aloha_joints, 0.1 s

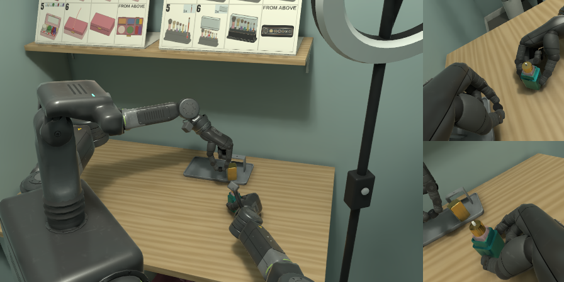R joints 73 10 -90 80 16 -27 129, 559 197 828, 0 87 -50, 100 0 0, 16, tips 15 26 124, 15 69 125, 7 45 63, -10 43 55, -22 42 51. L joints 96 56 -88 77 112 -61 -27, 579 292 904, -10 -10 -99, -71 70 0, 3, tips 16 -33 124, 16 -58 126, 7 -44 66, -10 -42 59, -22 -41 53. Torso joints 218. Base. Camera -54 -581 1616, 49 72 -49, 81 -59 -5
[1.667, 0.976, -1.529, 1.345, 1.955, -1.060, -0.469, 0.03, 0.016, -0.033, 0.124, 0.016, -0.058, 0.126, 0.007, -0.044, 0.066, -0.010, -0.042, 0.059, -0.022, -0.041, 0.053, 1.273, 0.169, -1.570, 1.393, 0.278, -0.470, 2.251, 0.17, 0.015, 0.026, 0.124, 0.015, 0.069, 0.125, 0.007, 0.045, 0.063, -0.010, 0.043, 0.055, -0.022, 0.042, 0.051, 0.218, 0.000, 0.000, 0.000]

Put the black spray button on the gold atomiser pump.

[1.687, 0.940, -1.543, 1.450, 1.911, -1.021, -0.344, 0.00, 0.016, -0.037, 0.123, 0.017, -0.052, 0.124, 0.007, -0.044, 0.066, -0.010, -0.041, 0.058, -0.021, -0.041, 0.053, 1.272, 0.167, -1.572, 1.391, 0.278, -0.472, 2.249, 0.01, 0.014, 0.047, 0.118, 0.018, 0.048, 0.119, 0.007, 0.044, 0.063, -0.010, 0.043, 0.055, -0.022, 0.041, 0.051, 0.218, 0.000, 0.000, 0.000]
